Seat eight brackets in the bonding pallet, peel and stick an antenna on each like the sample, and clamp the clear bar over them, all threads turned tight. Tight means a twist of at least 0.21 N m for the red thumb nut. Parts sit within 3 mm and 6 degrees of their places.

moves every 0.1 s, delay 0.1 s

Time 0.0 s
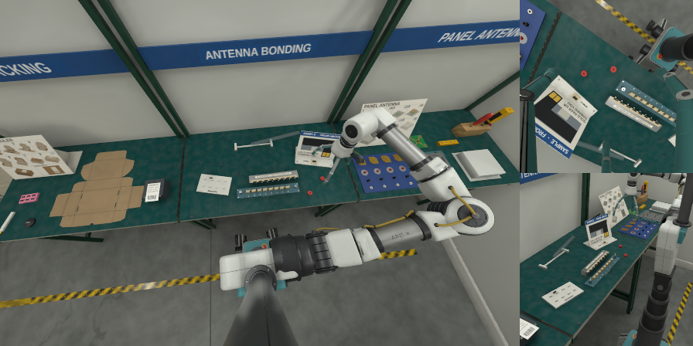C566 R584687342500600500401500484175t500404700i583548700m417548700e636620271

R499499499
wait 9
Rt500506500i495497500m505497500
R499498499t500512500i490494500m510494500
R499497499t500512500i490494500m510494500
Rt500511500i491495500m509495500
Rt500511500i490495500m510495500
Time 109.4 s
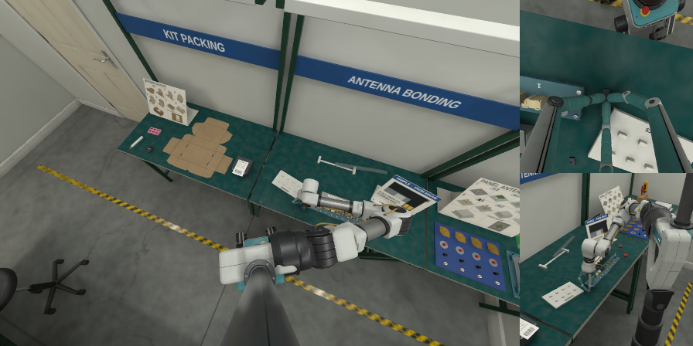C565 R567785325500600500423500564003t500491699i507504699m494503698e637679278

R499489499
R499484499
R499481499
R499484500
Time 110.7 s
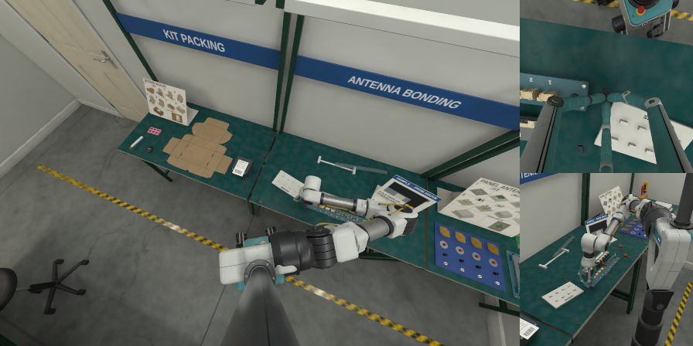C565 R569777326500600500430500572003t500491699i507504699m494503698e639673277

R530478513500545500500
R529483509500545500500
R527488503500546500500
R527493498500545500500
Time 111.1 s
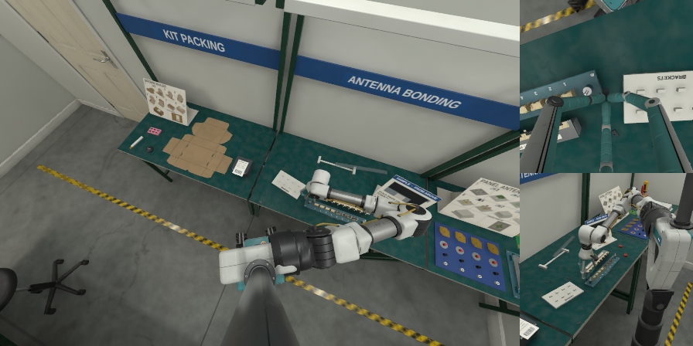C565 R578771331500600500470500595003t500491699i507504699m494503698e641663275

R526496493500546499500
R525499489500546499500
R523501484500546499500
R522503479500545500500
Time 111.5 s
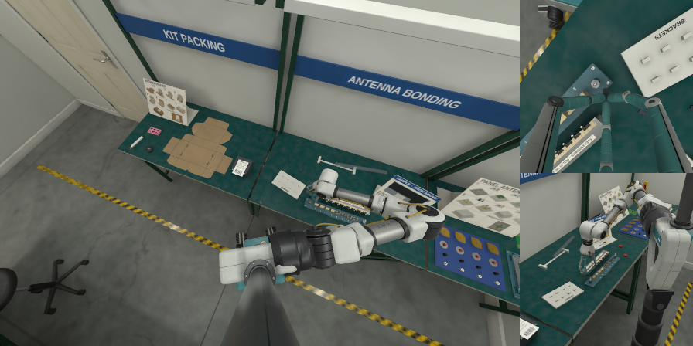C565 R587769330500600499518501598003t500491699i507504699m494503698e642653272

R521505473500545500500e501468486
R520507469500544500500e500471486
R515513472500537500500
R510517479500527499500
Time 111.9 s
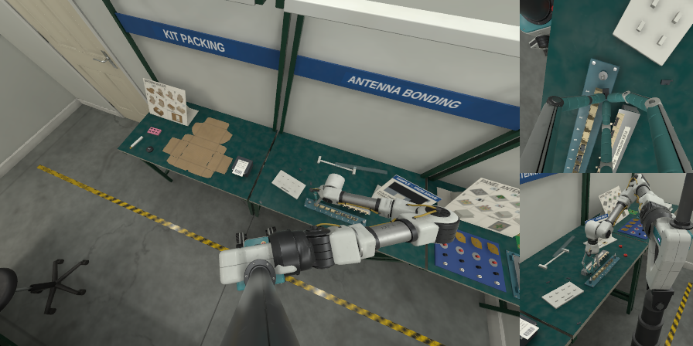C565 R594771323500600499562501578003t500491699i507504699m494503698e642644268

R505516487
R502510494500507500500
hold
hold
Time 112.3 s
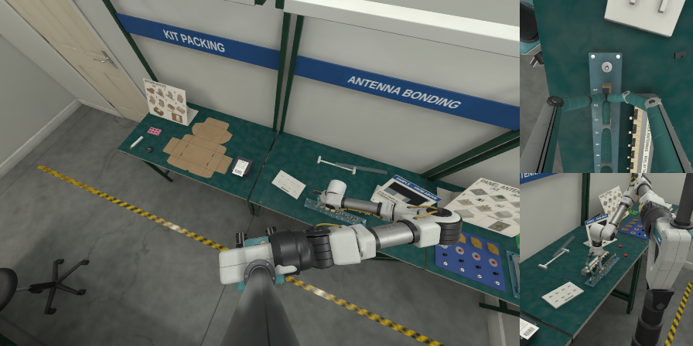C565 R596776318500600499579500562003t500491699i507504699m494503698e642643267

hold
hold
hold
R499498499
R499498500
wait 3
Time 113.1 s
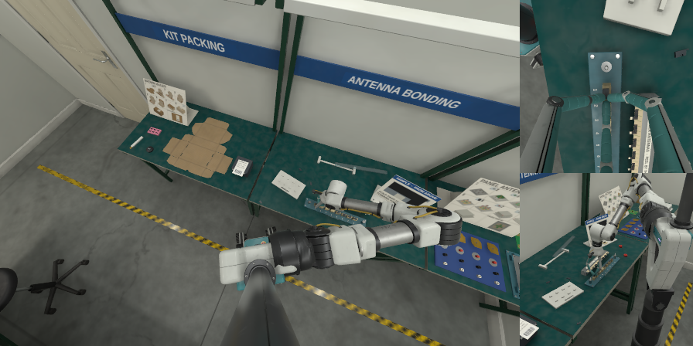C565 R596776318500600499579501561003t500491699i507504699m494503698e642643267

R499501500
R499503500501500499500
R499504500
R499504500
Rt500501500i499499499m499501500
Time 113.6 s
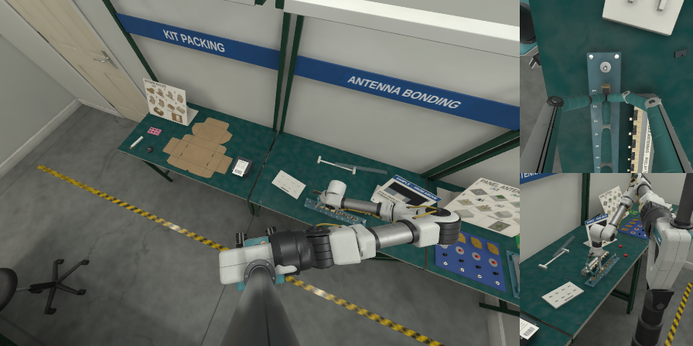C565 R597777319500600500579500561003t500491699i507504699m494503698e642644267

Rt500497501i503501500m496502501
Rt500495501i505502500m494503501
Rm495503501
hold
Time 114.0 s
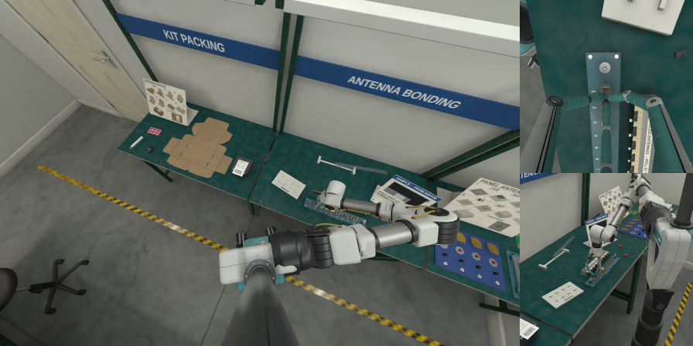C565 R597778319501600500579500561009t500488700i509505699m491505699e642645268

Ri501501500
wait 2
R499495497500504500500
R500492496500509500500
R500492496
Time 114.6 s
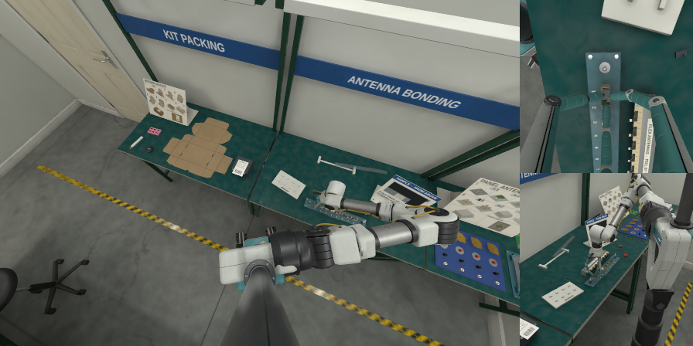C565 R597778319501600500580500561015t500486700i512507699m488507700e642645268

R499494497500506500500
R499497498
hold
hold
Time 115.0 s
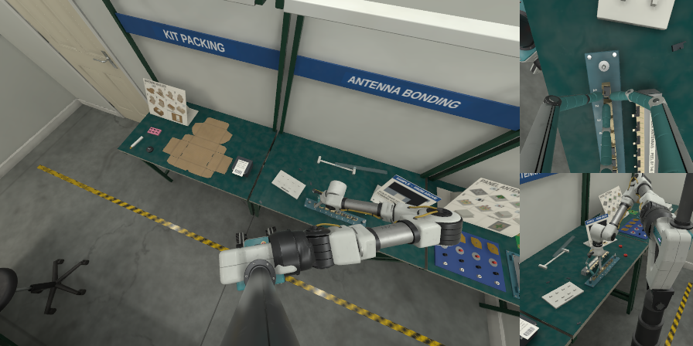C565 R597776318501600500584500555015t500486700i512507699m488507700e642643267

R499501499
R499503499500500501500
R500505499
R500505499
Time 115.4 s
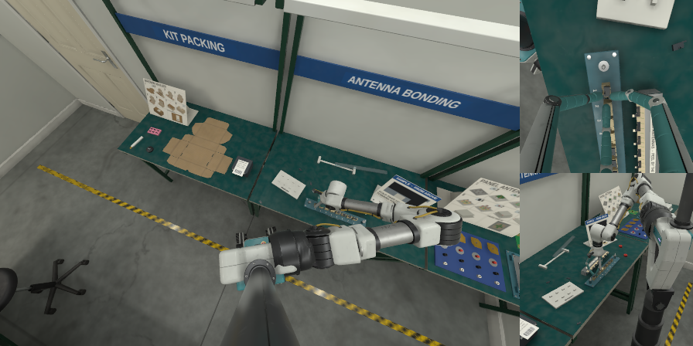C565 R597777318500600500584500554015t500486700i512507699m488507700e642643267

hold
hold
hold
Rt500504500i498499500m503498500
Rt500505500i496497500m505497500
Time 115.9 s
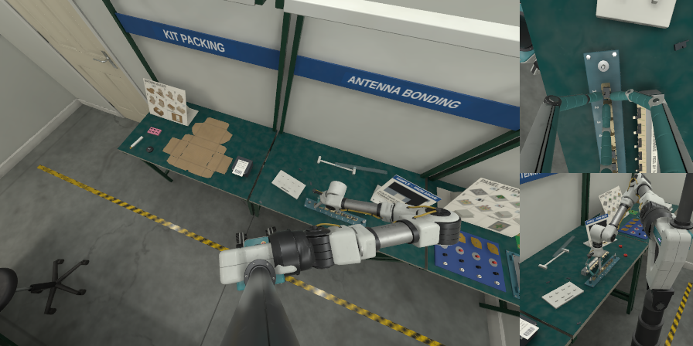C565 R597778318500600500584501554015t500486700i512507699m488507700e642644267

hold
Rt500504499i496498499m504498499
Rt500501500i498499500m501500500
hold
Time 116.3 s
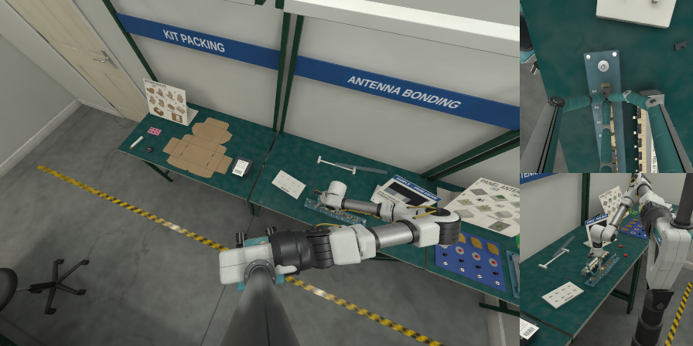C565 R597778318500600500584500554005t500491700i508505699m493504699e642644267

hold
R499497499
R499496499
R499494499
R499493499i499499500
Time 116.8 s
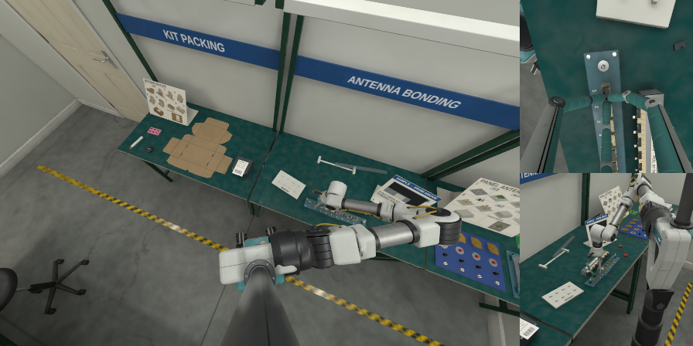C565 R597777318500600500584500554004t500491700i508505700m493504700e642644267

R499494499
Rt500500499
hold
Ri499499499
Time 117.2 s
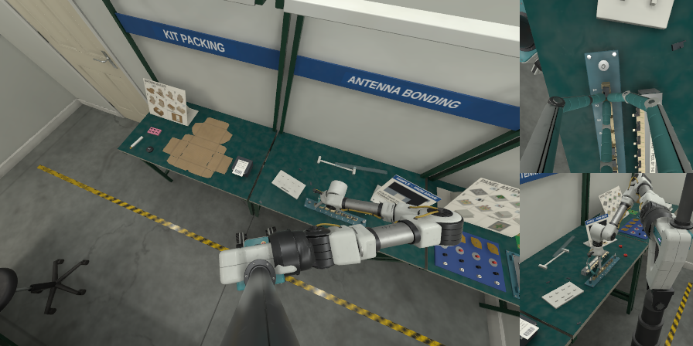C565 R597776318500600500584500554004t500491699i507504700m493504700e642642267

Rt500501500
hold
hold
hold
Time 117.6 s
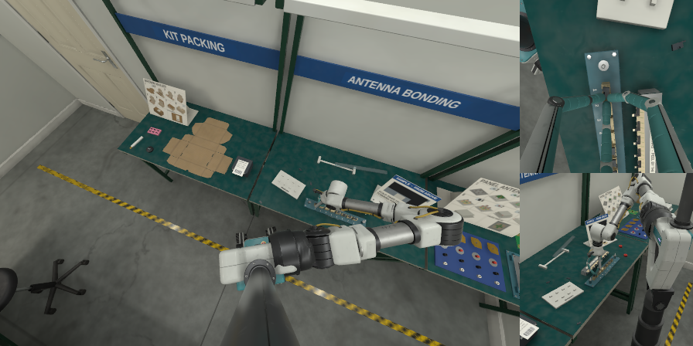C565 R597776318500600500584500554004t500491700i507504699m493504700e642642267

R499500500500491499500
R499502501500484499500
R499504501500483499500i500498500
R499504501t500499500i502500500m497501500
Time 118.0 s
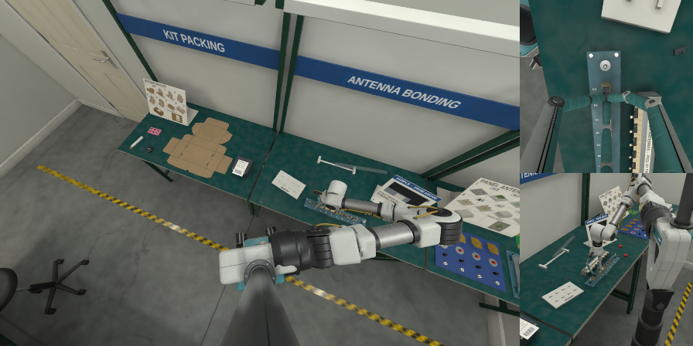C565 R597777318500600500578500562004t500491700i507504699m493504700e642643267

R499503500t500495500i505502500m495503500
Ri505502500
Ri503502500
hold
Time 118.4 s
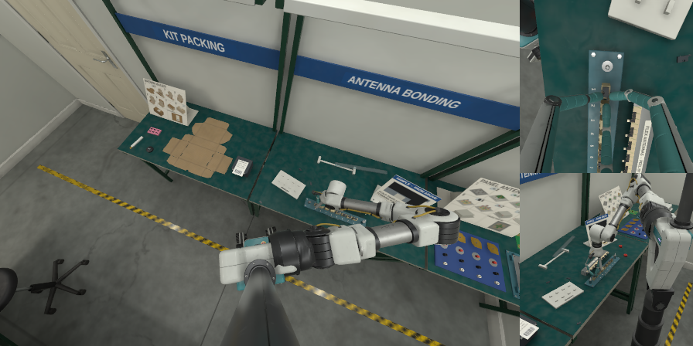C565 R597778319501600500574500567014t500486700i512506700m488507700e642644268

hold
R496492508500503500500
R492485519500506500500
R487485538500512500500
R482490554500516500500
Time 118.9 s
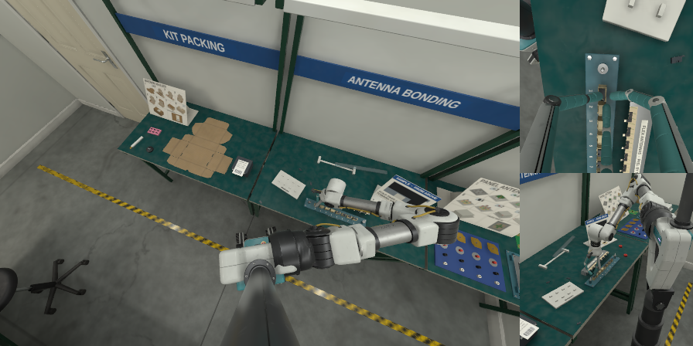C565 R596776322500600500576500565015t500486700i512506699m488507700e642645268

R479495566500520500500
R477498571500521500500
R476498573500522500500
R475499572500522499500
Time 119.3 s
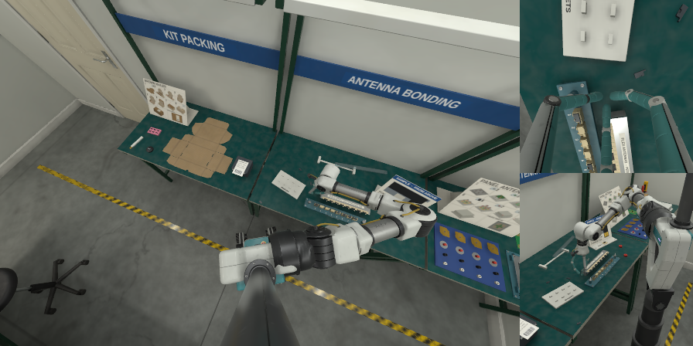C565 R590774342500600499588500548015t500486700i512507699m488507700e641660275

R476499572501522499500
R476499572501522499500e466552547
R476498572501521500500
R477499569501521500500
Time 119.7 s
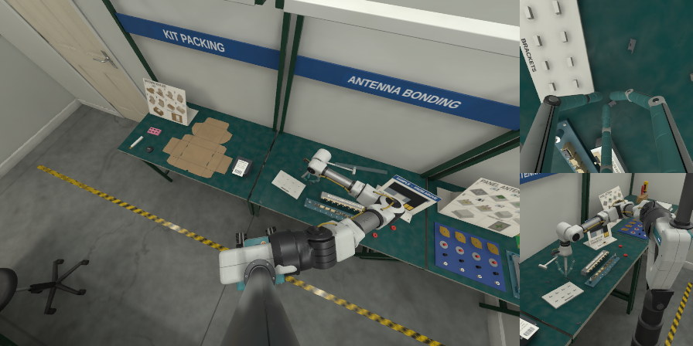C566 R583774365500600499597500525015t500486700i512507699m488507700e632681288

R480504557501517500500
R485509542501513499500
R491509524
R496505511501504499500
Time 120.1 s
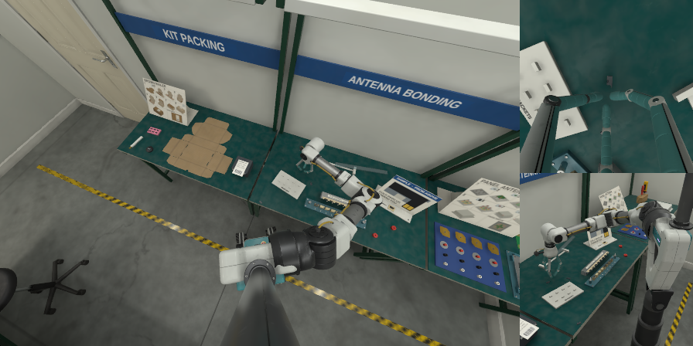C566 R577776382500600499600500507015t500486700i512507699m488507700e621691301

hold
hold
hold
R499507499
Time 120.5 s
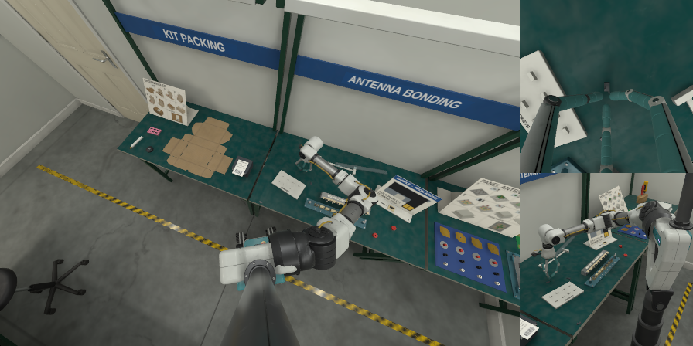C566 R577777384500600499600500505015t500486700i512507699m488507700e618693303

R500515500501500500500
R500520500
R500520500
R500515499
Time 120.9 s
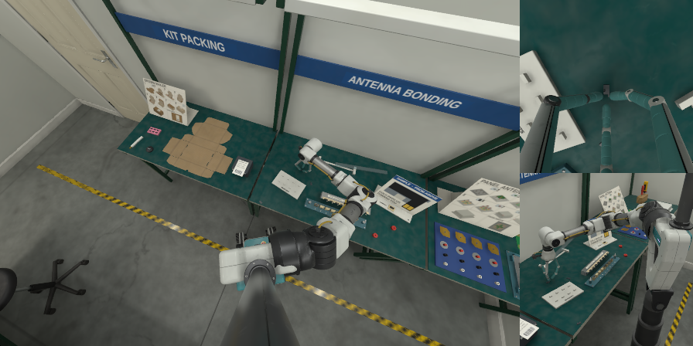C566 R577782384500600500600500505015t500486700i512507699m488507700e618694303

R500511499
R499506499
hold
hold
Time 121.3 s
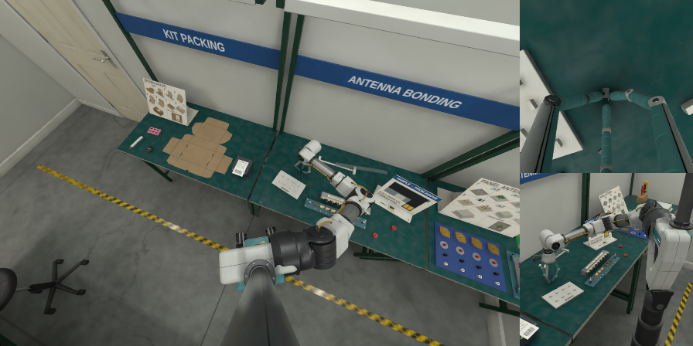C566 R577785384500600500600500505015t500486700i512507699m488507700e617696303

Rt500503500i497499500m502498500
Rt500505500i496498500m504497500
Rt500501500i499500500m501499500
Rt500502499i497498499m503498499
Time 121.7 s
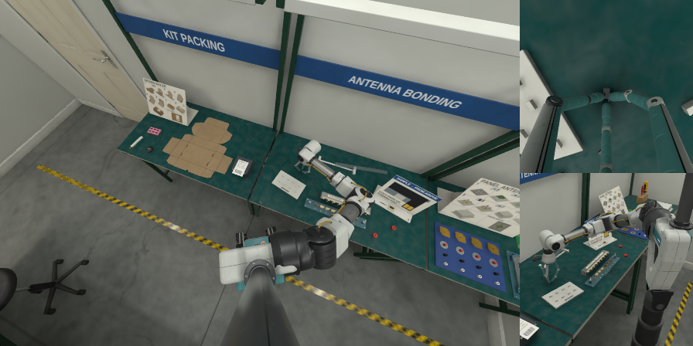C566 R577786384500600500600500505009t500489700i510506700m491505700e616696303

hold
Rt500504499i496497499m504498499
hold
R500497499
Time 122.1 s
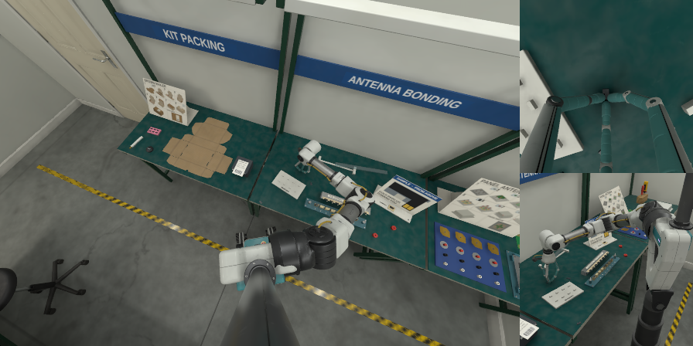C566 R577785385500600500600500505004t500491699i507505699m494504699e616696303

R500496499t500501500
R500493499
R499489499
R499483499
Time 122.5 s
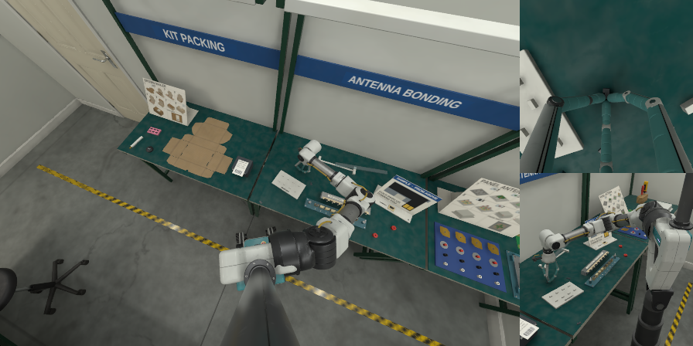C566 R577785384500600500600500505003t500491699i507504699m494503699e617696302

R499480499
R499483499
hold
hold
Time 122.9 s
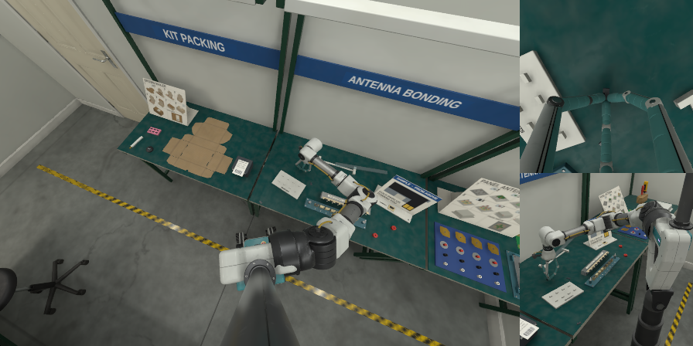C566 R577780384500600500600500505003t500491699i507504699m494503699e618695303

R499497499500500501500
hold
hold
hold
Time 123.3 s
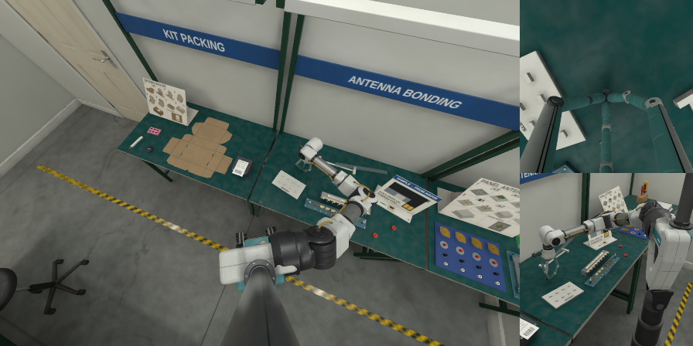C566 R577779384500600500600500505003t500491699i507504699m494503699e618694302

R505497486500496500500
R510496472500492499500e521484481
R517494454500488499500
R522493442500485500500
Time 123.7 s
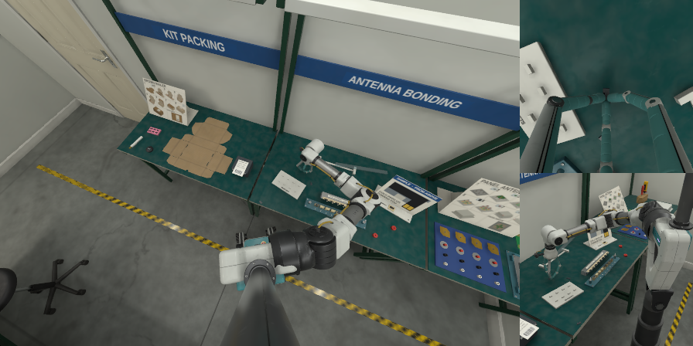C566 R579779380500600500600500510003t500491699i507504699m494503699e621693300

R524492435500482500500
R525492432499481500500
R525491431499481500500
R525491431499481500500
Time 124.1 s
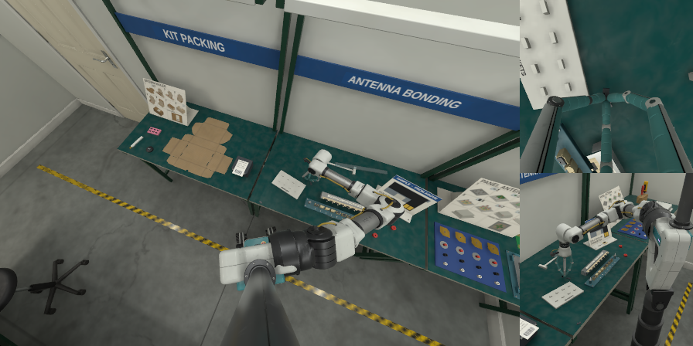C566 R587777361500600501596499528003t500491699i507504699m494503699e632681287

R526491431499481500500
R526492431499481500500
R526491431499481500500
R525491432499481500500
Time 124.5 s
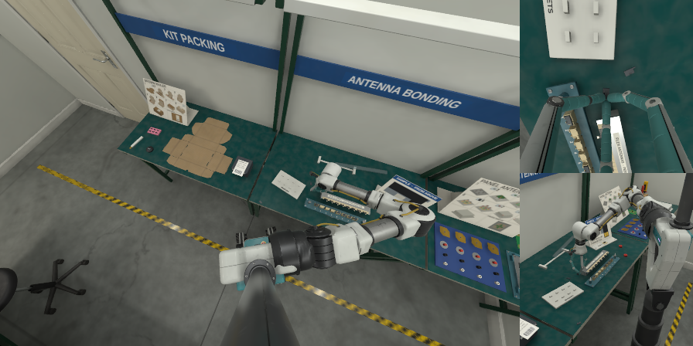C565 R595775340501600501588499547003t500491699i507504699m494503699e641661275

R524491435499482500500
R522494440499483501500
R516502454499487501500
R510510469
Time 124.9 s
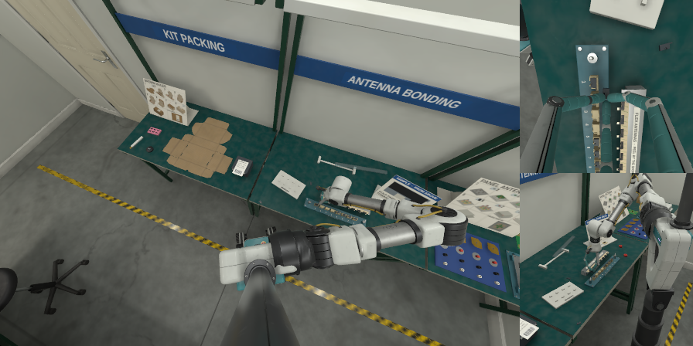C565 R603773321501600500577499563003t500491699i507504699m494503699e642639267

R505511484499496500500
hold
hold
hold
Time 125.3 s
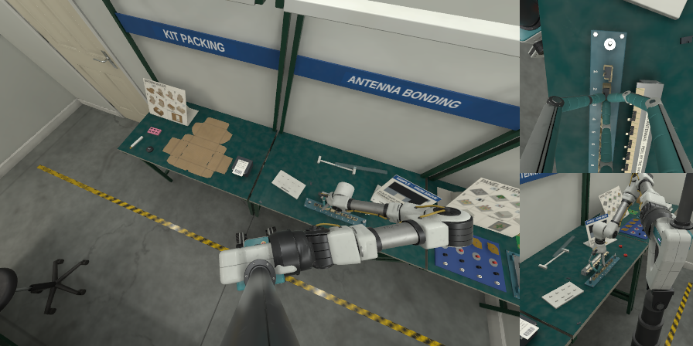C565 R605776315500600499574500567003t500491699i507504699m494503699e641635266

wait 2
R499501499501499500500
R499503500
R499505500
R499505500501500500500
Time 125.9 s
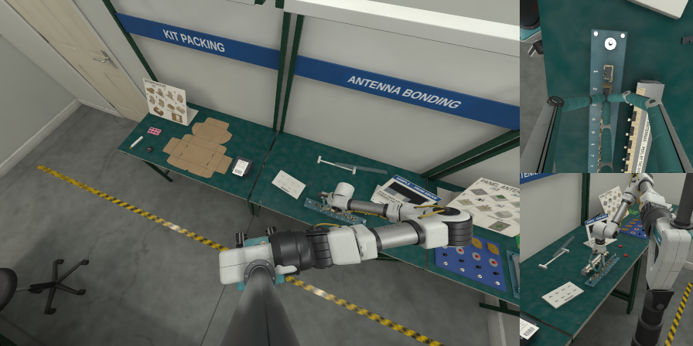C565 R605776315500600500574500568003t500491699i507504699m494503699e642635266

Rt500500499i500500499m499501500
Rt500497500i503501500m496502500
Rt500495501i505502501m494503501
Rt500496501m495503501
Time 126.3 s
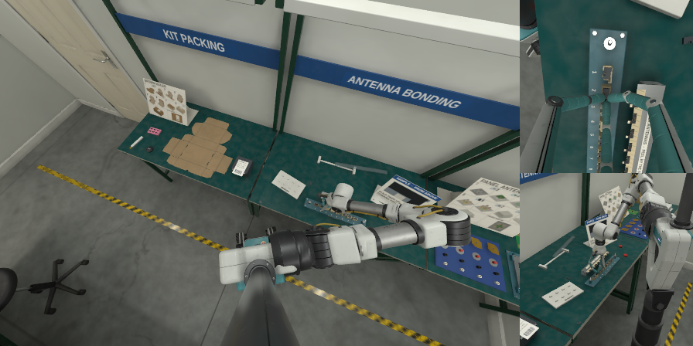C565 R605778316500600500574500568005t500490699i508505698m493504699e642637266

hold
Ri501501500
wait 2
R497491506500492500500
R495484514500483500500
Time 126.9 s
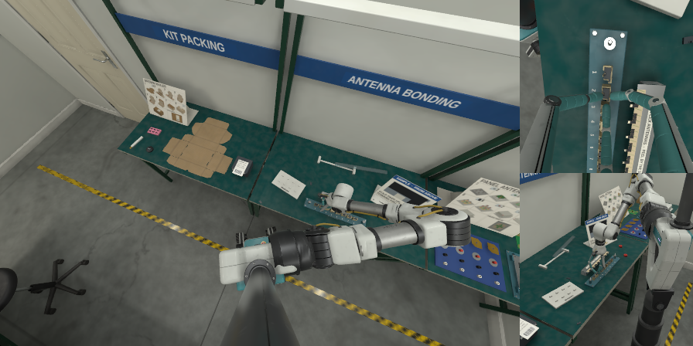C565 R605778315500600500574500568014t500486700i512507700m488507699e642637266

R492484525500472500500
R489490533500464500500
R488496538500459500500
R488498540500456500500
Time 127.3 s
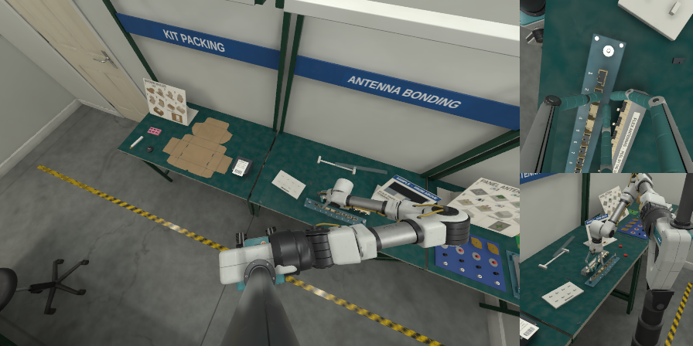C565 R603774322500600500555500583014t500486700i512507700m488507699e642638267

R488498540500455500500
R487498540500455499500
R487499540500455499500
R487499541500455500500
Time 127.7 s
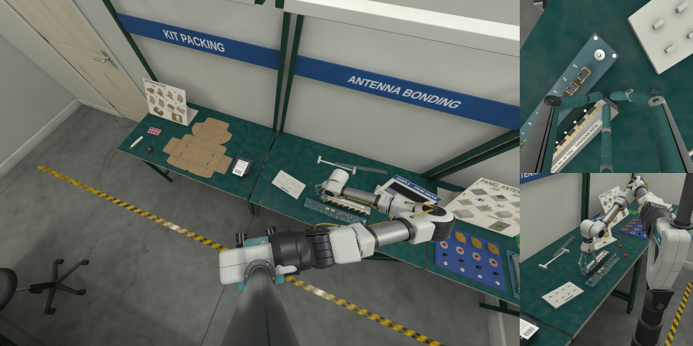C565 R600774334500600500511500599014t500486700i512507700m488507699e642649271

R487499541500455500500
R487499541500454500500e490543520
R487499540500454500500
R487499540500455500500
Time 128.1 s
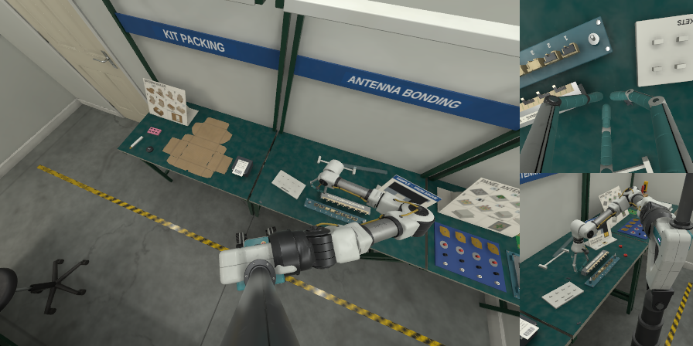C565 R596774347500600500464500593014t500486700i512507700m488507699e640664276

R489504534500461499500
R491509527500469499500
R494509517500480499500
hold
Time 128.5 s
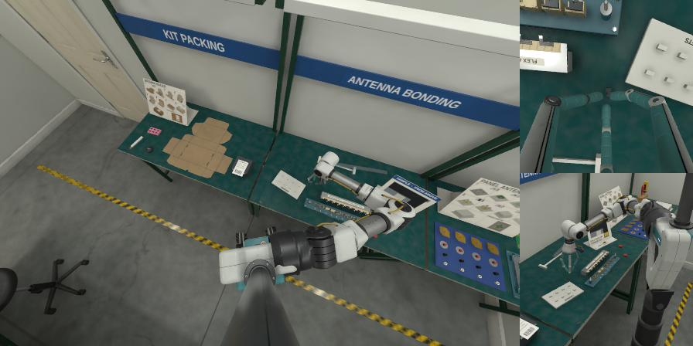C566 R593775359500600499427501569014t500486700i512507700m488507699e636676282

hold
hold
hold
hold
